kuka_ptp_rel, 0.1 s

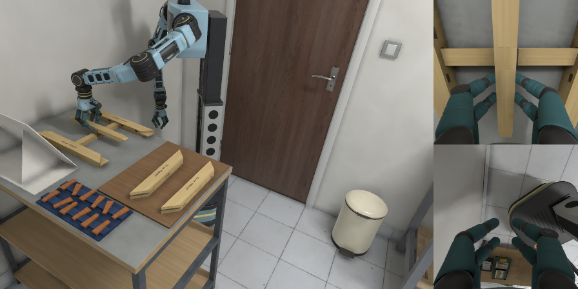R joints 22 32 -118 56 -162 20 130, 150 -281 572, 0 0 -100, -83 56 1, 20, tips 19 -18 131, 19 18 131, -19 18 131, -19 -18 131. L joints 61 40 -82 74 -108 74 79, 527 252 901, -1 0 -100, 71 70 0, 23, tips 19 19 130, 19 -20 131, -19 -20 131, -19 20 131. Torso joints 833. Base. Camera 340 1622 1634, -26 -81 -53, -96 26 8

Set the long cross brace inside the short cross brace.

R: PTP_REL {A1 0.01, A2 -0.03, A3 -0.04, A4 -0.09, A5 0.08, A6 -0.10, A7 -0.04}
R: GRIP(19.8)
L: PTP_REL {A1 0.01, A2 -0.09, A3 0.00, A4 -0.08, A5 -0.02, A6 0.03, A7 0.01}
L: GRIP(8.4)
